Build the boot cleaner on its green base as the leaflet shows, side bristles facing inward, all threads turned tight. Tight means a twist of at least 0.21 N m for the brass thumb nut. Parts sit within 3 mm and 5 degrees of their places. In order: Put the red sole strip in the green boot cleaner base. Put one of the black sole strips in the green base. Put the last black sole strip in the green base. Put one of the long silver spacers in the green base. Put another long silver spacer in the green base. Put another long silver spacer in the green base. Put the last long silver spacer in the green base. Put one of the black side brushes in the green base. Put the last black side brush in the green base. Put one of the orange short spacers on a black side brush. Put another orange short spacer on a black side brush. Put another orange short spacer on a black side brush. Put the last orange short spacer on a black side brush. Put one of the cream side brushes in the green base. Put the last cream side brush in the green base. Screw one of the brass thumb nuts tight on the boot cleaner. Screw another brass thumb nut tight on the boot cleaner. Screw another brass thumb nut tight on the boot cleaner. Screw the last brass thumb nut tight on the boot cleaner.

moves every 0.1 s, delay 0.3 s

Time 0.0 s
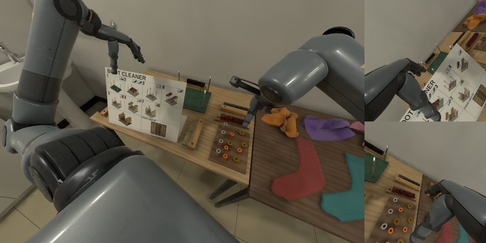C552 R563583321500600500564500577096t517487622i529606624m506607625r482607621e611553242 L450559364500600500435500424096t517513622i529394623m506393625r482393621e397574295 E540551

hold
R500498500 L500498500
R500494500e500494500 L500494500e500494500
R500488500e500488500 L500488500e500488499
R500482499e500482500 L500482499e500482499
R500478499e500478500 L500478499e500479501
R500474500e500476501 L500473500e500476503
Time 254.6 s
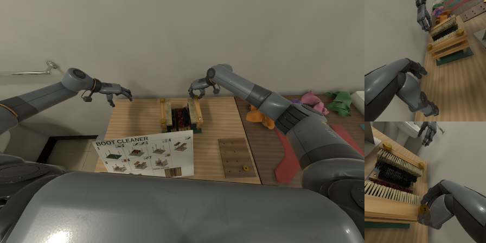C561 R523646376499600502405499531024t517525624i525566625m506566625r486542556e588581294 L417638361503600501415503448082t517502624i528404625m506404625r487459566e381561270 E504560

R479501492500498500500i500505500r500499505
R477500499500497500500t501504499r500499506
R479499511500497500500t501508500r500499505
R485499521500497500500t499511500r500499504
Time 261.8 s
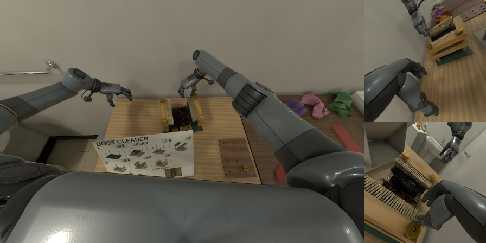C561 R511646381500600501401500484033t517524624i526573625m506573625r487540567e554571306 L417638361503600501415503448082t517502624i528404625m506404625r487459566e381561270 E504560

R502501500t501494500
R499497500t501493501e507504501
R496492500e515506501
R493484502500502499500t502494501
R491480503500506499500t501499500
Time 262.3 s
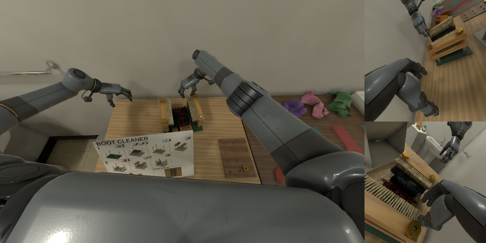C561 R511647381500600501401500484033t516523623i526573625m506573625r487540567e549570306 L417638361503600501415503448082t517502624i528404625m506404625r487459566e381562270 E504560

R491486503501510498500t500502500
R492495502501514497500t499503500
R492500502501516497500t499503500
R493501502501517497500
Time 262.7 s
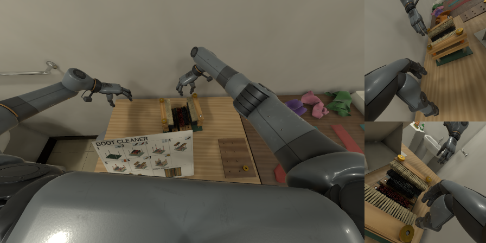C561 R507641381501600501401501488040t518517624i526573625m506573625r487540567e556572306 L417638361502600501415503448082t517502624i528404625m506404625r487459566e381562270 E504560

R492501502500517497500
R492500502500517498500
R492500502500516497500
R493500502500516497500
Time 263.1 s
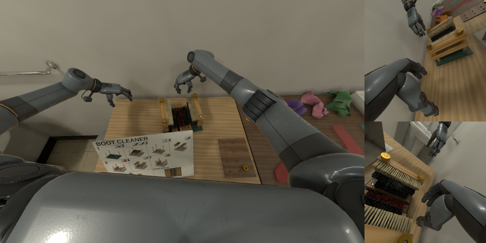C561 R504640382506600501401506510037t517520624i526573625m506573625r487540567e563576304 L417638361503600501415503448082t517502624i528404625m506404625r487459566e381562270 E504560

R492500502500517497500e502500500
R493501502500517497500
R493500502499516497500
R492500502499516497500
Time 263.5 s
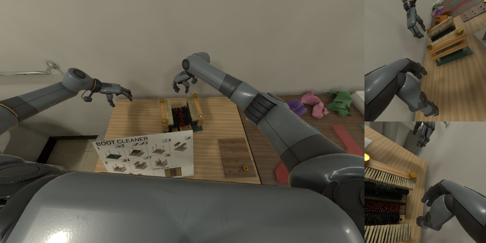C561 R501640383510599499406510534036t517520624i526573625m506573625r487540567e565578303 L417638361503600501415503448082t517502624i528404625m506404625r487459566e381562270 E504560

R493501502499517497500
R492501502499517497500
R492501502499516497500
R493502502499516497500
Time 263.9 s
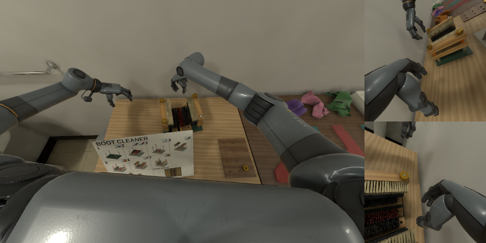C561 R498640384514599495418515556036t517520624i526573625m506573625r487540567e563578303 L417638361502600501415503448082t517502624i528404625m506404625r487459566e381561270 E504560

R495512501498513498500
R496524501499509498500
R498532501500505499500
R500534500
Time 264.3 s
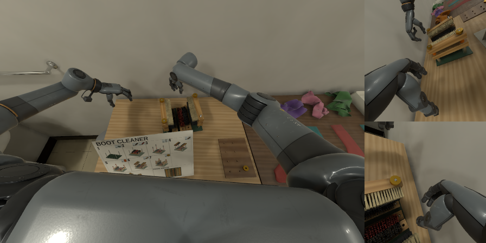C561 R495641385517598489435519574036t517520624i526573625m506573625r487540567e558578303 L417638361502600501415503448082t517502624i528404625m506404625r487459566e381561270 E504560

R501528499
R500519499
R500508500
hold
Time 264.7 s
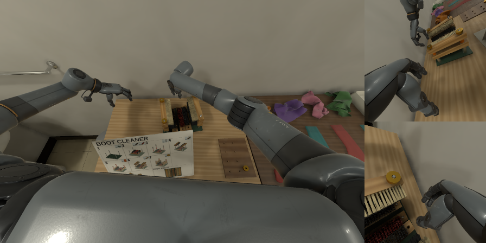C561 R494653385517598486442521579036t517520624i526573625m506573625r487540567e551581301 L417638361502600501415503448082t517502624i528404625m506404625r487459566e381561270 E504560

R500500500
hold
hold
R501504500e501503501 L500504500e500505500
R501512500e501510501 L500512500e500513500
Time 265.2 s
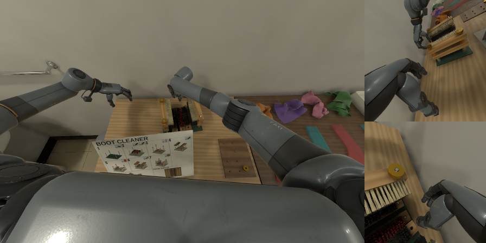C561 R494658385517598487442521579036t517520624i526573625m506573625r487540567e547582300 L417638361502600501415503448082t517502624i528404625m506404625r487459566e381561270 E504560

R500520500e498517500 L500520500e500519500
R499523500e496520500 L500524500e500521500
R499522500e497520500 L500523500e500521500
R501518500e501519501 L500517500e499518500
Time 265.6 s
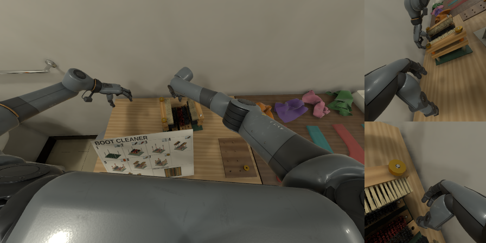C561 R494659385517598487442521579036t517520624i526573625m506573625r487540567e547581301 L417638362502600501415503448082t517502624i528404625m506404625r487459566e381561271 E504560

R501509500e505515502 L500508500e499512499
R501502500e504507501
Re500501501
hold
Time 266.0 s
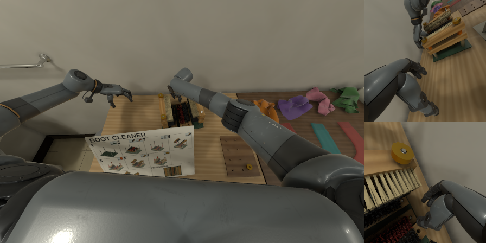C561 R494659385517598486442521579036t517520624i526573625m506573625r487540567e547581300 L417639361503600501415503448082t517502624i528404625m506404625r487459566e381562270 E504560

L500501499
hold
R500502500
R500504500
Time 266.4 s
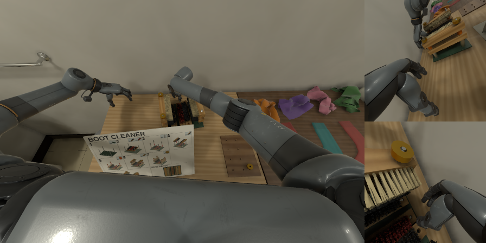C561 R494658385517598487442521579036t517520624i526573625m506573625r487540567e548582301 L417638362502600501415503448082t517502624i528404625m506404625r487459566e381562270 E504560

R499504500
R499505500
R500505500
R500506500
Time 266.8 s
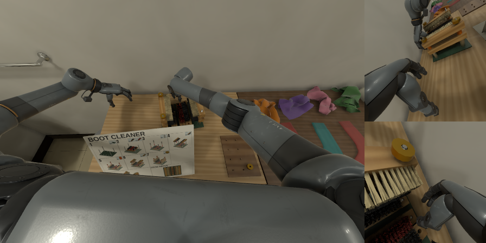C561 R493659385517598487442521579036t517520624i526573625m506573625r487540567e547582300 L417638361502600501415503448082t517502624i528404625m506404625r487459566e381562270 E504560

R500505501
R499505501
R499505500
R499506500
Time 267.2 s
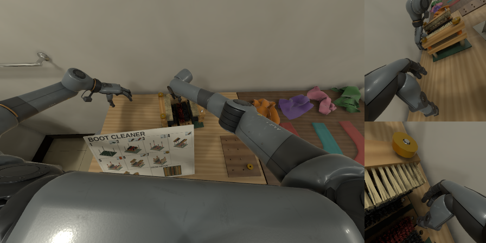C561 R493662385517598486442521579036t517520624i526573625m506573625r487540567e544582300 L417638361502600501415503448082t517502624i528404625m506404625r487459566e381562270 E504560

R500505500e491498501
R500505500e493496500
R502504501e494497500
R502503501e496498500
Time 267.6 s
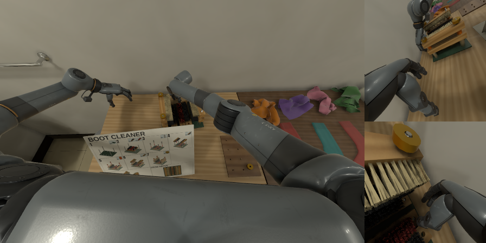C561 R493664385517598486442521579036t517520624i526573625m506573625r487540567e540581299 L417638361502600501415503448082t517502624i528404625m506404625r487459566e381562270 E504560

R503502500e500499501
R500501500e498500499
Re497501498
hold
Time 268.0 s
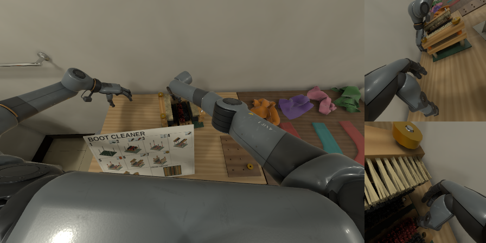C561 R493665386517598486442521579036t517520624i526573625m506573625r487540567e537580300 L417638361502600501415503448082t517502624i528404625m506404625r487459566e381562270 E504560

hold
Rt501501499
hold
hold
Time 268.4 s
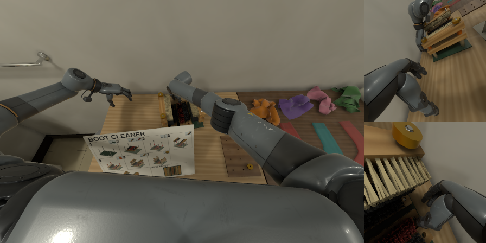C561 R493665386517598486442521579037t516520624i526573625m506573625r487540567e536580299 L417638361503600501415503448082t517502624i528404625m506404625r487459566e381562270 E504560

Rt501502500
R501500500
R502500500
R503500501e506498503
R503500501e505496503
R503500501e505497503
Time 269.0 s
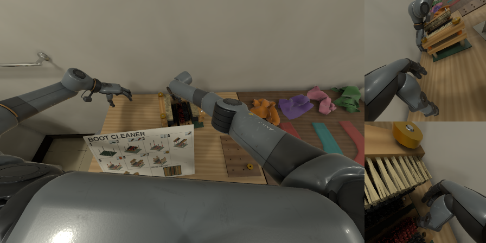C561 R493665385517598486442521579036t517520623i526573625m506573625r487540567e537580299 L417638361503600501415503448082t517502624i528404625m506404625r487459566e381562270 E504560

R502500501e505499502
R502500501t499500500e504499502
R502500500e504500501
R503500500
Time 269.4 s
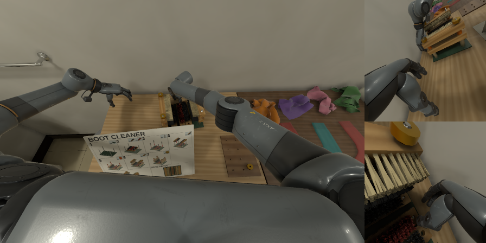C561 R495665386517598486442521579035t518521623i526573625m506573625r487540567e539579300 L417638361502600501415503448082t517502624i528404625m506404625r487459566e381562270 E504560

R503500500t499499501
R503500500
R502500500t500499500
R502500500
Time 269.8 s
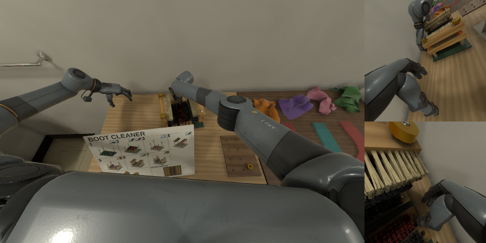C561 R495665386517598486442521579035t517521623i526573625m506573625r487540567e541579301 L417638361503600501415503448082t517502624i528404625m506404625r487459566e381562270 E504560

R502500500
R502500500
hold
R501500500
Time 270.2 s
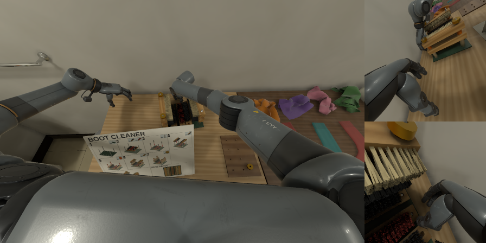C561 R496665386517598486442521579036t517520624i526573625m506573625r487540567e543579301 L417638361503600501415503448082t517502624i528404625m506404625r487459566e381562270 E504560

hold
hold
R499492500
R498484500
R497478500500499500500
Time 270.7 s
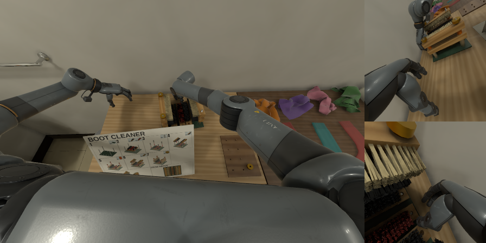C561 R497665386517598486442521579036t517520623i526573625m506573625r487540567e543579301 L417638361503600501415503448082t517502624i528404625m506404625r487459566e381562270 E504560

R496475497
R497471494500497501500
R498467491501494501500e532486507
R500462486501490501500
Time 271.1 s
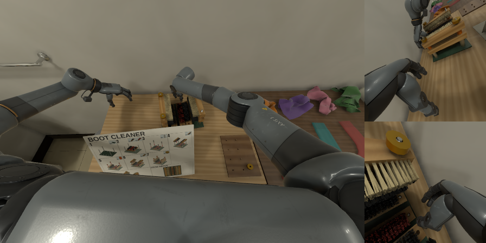C561 R496658386517598487441521578036t517520623i526573625m506573625r487540567e549577303 L417638361502600501415503448082t517502624i528404625m506404625r487459566e381562270 E504560

R502459480501486501500
R503461477501483501500
R503467477500482501500
R502480480499482500500
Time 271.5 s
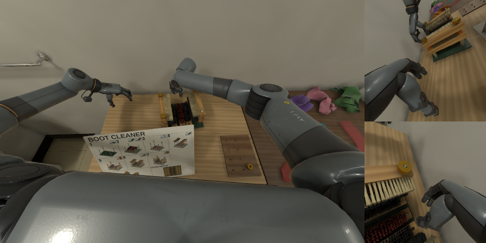C561 R495643381517598490433519572036t517520623i526573625m506573625r487540567e562572306 L417638361503600501415503448082t517502624i528404625m506404625r487459566e381562270 E504560

R501492483500481500500
R501499485500481499500
R502500485500481499500e506496500
R503500485500481499500e506495500
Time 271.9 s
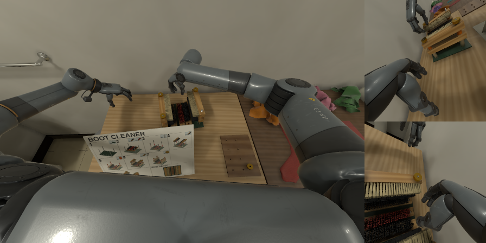C561 R496632372518598496416518552036t517520623i526573625m506573625r487540567e575567306 L417638361503600501415503448082t517502624i528404625m506404625r487459566e381562270 E504560

R503500485500481499500e507497498
R502500484500481500500e506497499
R502500484500481500500e506499498
R502500485501481499500
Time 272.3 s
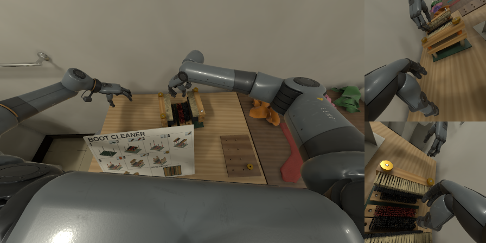C561 R497632365520598502405519526036t517520623i526573625m506573625r487540567e579566305 L417638361503600501415503448082t517502624i528404625m506404625r487459566e381562270 E504560

R503500485501481499500
R503500485500482499500
R503500484500482499500
R502500484501481500500
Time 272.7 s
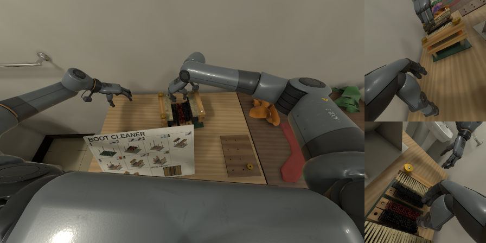C561 R498632359519598509402519498036t517520623i526573625m506573625r487540567e581565304 L417638361503600501415503448082t517502624i528404625m506404625r487459566e381562270 E504560

R503500485501481500500
R503500485500481500500
R503500485500482499500
R503500485501482500500
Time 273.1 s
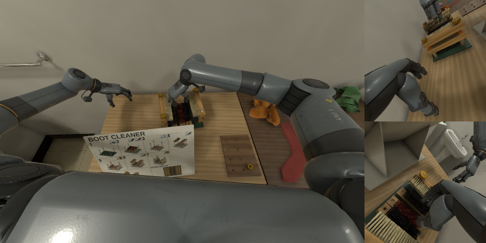C561 R499632353516597516406520472036t517520623i526573625m506573625r487540567e583565303 L417638361503600501415503448082t517502624i528404625m506404625r487459566e381562270 E504560

R503500485501481500500e503496500
R503500485501481500500
R502499485501481500500
R503500485500481500500
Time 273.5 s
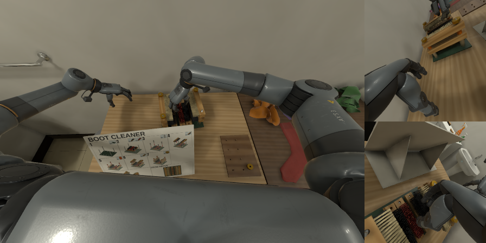C561 R501632346511597521418521447036t517520623i526573625m506573625r487540567e584566303 L417638361503600501415503448082t517502624i528404625m506404625r487459566e381562270 E504560

R503500485500481500500
R504500485501482500500
R504502485501482500500
R504512485501482500500
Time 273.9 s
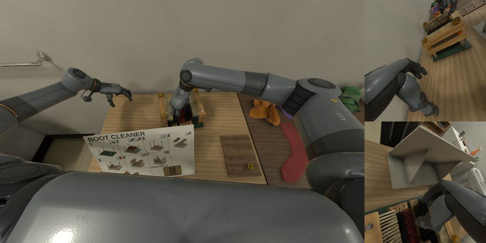C561 R501632340504597524436521426036t517520623i526573625m506573625r487540567e585564303 L417638361503600501415503448082t517502624i528404625m506404625r487459566e381561270 E504560

R503524485501483500500
R502536487501486499500
R502542489501490499500e493515498
R501539492501494500500e493513498
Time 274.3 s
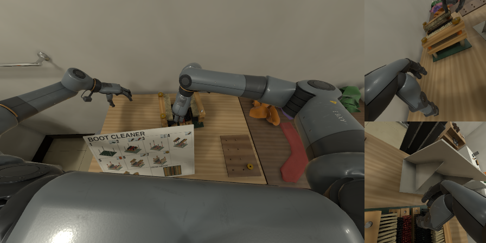C561 R503635334497596526458522412036t517520623i526573625m506573625r487540567e586565302 L417638361502600501415503448082t517502624i528404625m506404625r487459566e381562270 E504560

R501532496501496500500
R500524498
R501517499
R500509499
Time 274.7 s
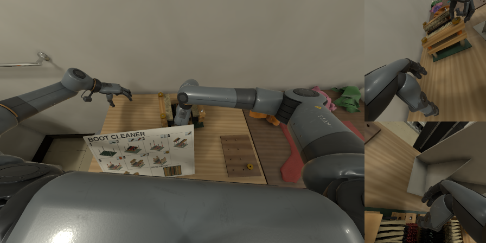C561 R503652329494596526471524407036t517520623i526573625m506573625r487540567e584572301 L417638361502600501415503448082t517502624i528404625m506404625r487459566e381562270 E504560

hold
hold
hold
hold
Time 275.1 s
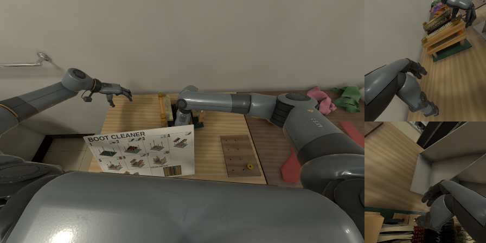C561 R503658329494596527472524407036t517520623i526573625m506573625r487540567e582575300 L417638361502600501415503448082t517502624i528404625m506404625r487459566e381562270 E504560

hold
R501502500
R501504500
R500505499
R500505499
R500506500499500501500
R500506500
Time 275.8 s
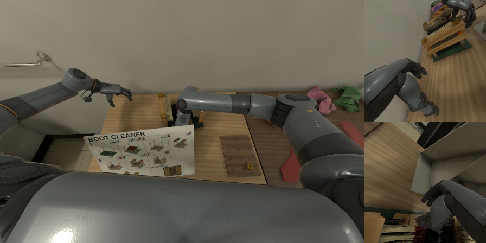C561 R504659329494596527472524407036t517520623i526573625m506573625r487540567e581576300 L417638361502600501415503448082t517502624i528404625m506404625r487459566e381562270 E504560

R499506499
R500505499
R500505500
R500505500
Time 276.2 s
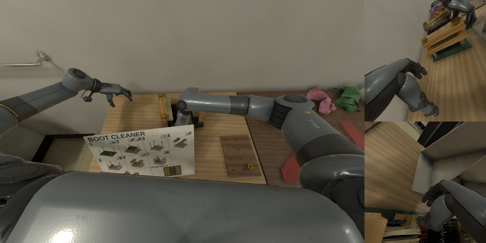C561 R504661329493596526471523407036t517520623i526573625m506573625r487540567e581577300 L417638361502600501415503448082t517502624i528404625m506404625r487459566e381562270 E504560

R501505500
R502505500
R502503500
R503501500
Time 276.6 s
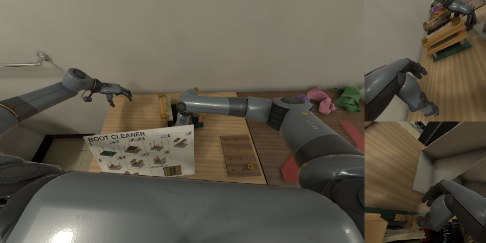C561 R503664329493596526472523407036t517520623i526573625m506573625r487540567e580578299 L417638361502600501415503448082t517502624i528404625m506404625r487459566e381562270 E504560

R503500500
R503500500
R503500500
R503500500
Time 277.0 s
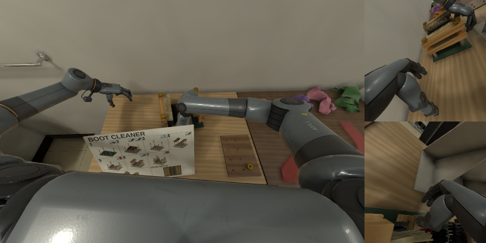C561 R504665329493596526472523407036t517520623i526573625m506573625r487540567e580579299 L417638361502600501415503448082t517502624i528404625m506404625r487459566e381562270 E504560

R502500500
R502500501
R502500501
R503500500
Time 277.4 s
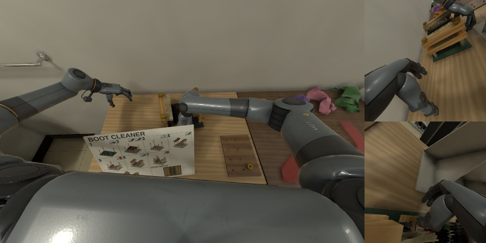C561 R505665329493596526471523407036t517520623i526573625m506573625r487540567e581579299 L417638361502600501415503448082t517502624i528404625m506404625r487459566e381562270 E504560

R503500500
R503500500
R503499500
R502499500
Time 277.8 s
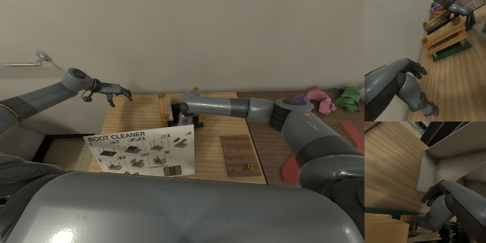C561 R506665329493596526472523407036t517520623i526573625m506573625r487540567e582579298 L417638361503600501415503448082t517502624i528404625m506404625r487459566e381562270 E504560

R501500501
hold
hold
hold
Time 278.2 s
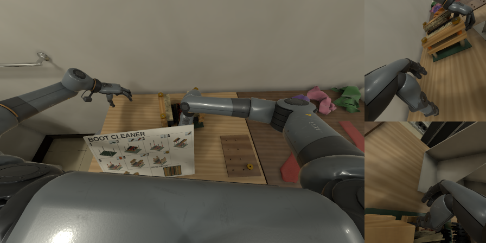C561 R507665329493596526472523407036t517520623i526573625m506573625r487540567e583578298 L417638361502600501415503448082t517502624i528404625m506404625r487459566e381562270 E504560

R501500500
hold
R502500500
R502501500
R502501500
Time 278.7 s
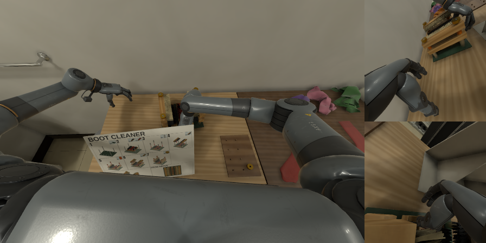C561 R508665330493596526472523407036t517520623i526573625m506573625r487540567e583578298 L417638361502600501415503448082t517502624i528404625m506404625r487459566e381562270 E504560

R502500500
hold
R501500500
R502500500
